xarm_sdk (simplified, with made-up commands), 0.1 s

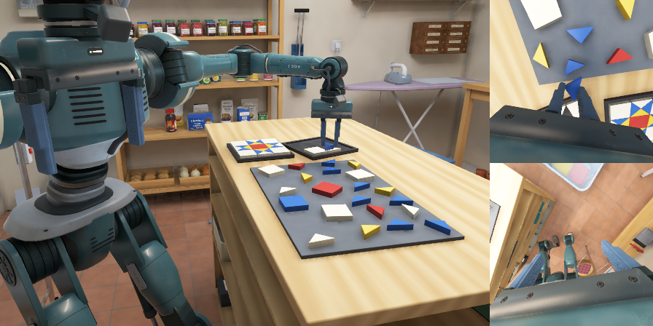R 355 -217 253, 0 0 -100, 0 -100 0, 110. L 365 544 71, 0 0 -100, -94 -35 0, 25. Base. Camera 725 -475 376, -51 79 -33, 84 54 -2
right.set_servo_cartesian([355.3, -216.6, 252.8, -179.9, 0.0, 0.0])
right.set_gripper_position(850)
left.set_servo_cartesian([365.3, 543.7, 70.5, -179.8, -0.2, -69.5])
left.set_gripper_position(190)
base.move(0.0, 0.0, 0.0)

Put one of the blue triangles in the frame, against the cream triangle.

right.set_servo_cartesian([355.3, -216.7, 252.8, -179.9, 0.0, 0.0])
left.set_servo_cartesian([345.3, 585.0, 66.1, -179.9, 0.3, -52.0])
left.set_gripper_position(143)
base.move(0.1, -0.1, 0.0)
